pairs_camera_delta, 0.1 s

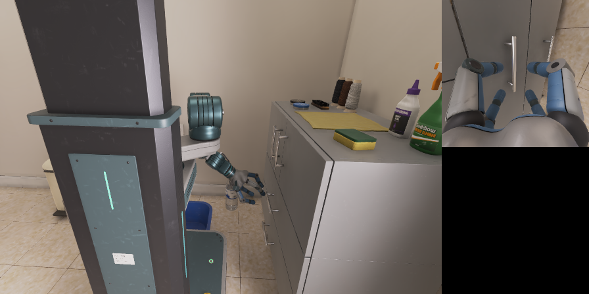R 171 223 1031, 75 62 21, -43 21 88, 71, tips 0 -45 157, 45 0 158, 0 45 157, -45 0 158. Camera 715, 1 -92 -38

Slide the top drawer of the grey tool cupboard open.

position x=+5 y=+5 z=+1 grip=-2 thumb thumb_x=+0 thumb_y=+2 thumb_z=+0 index index_x=-2 index_y=+0 index_z=+0 middle middle_x=+0 middle_y=-2 middle_z=+0 ring ring_x=+3 ring_y=+0 ring_z=+0
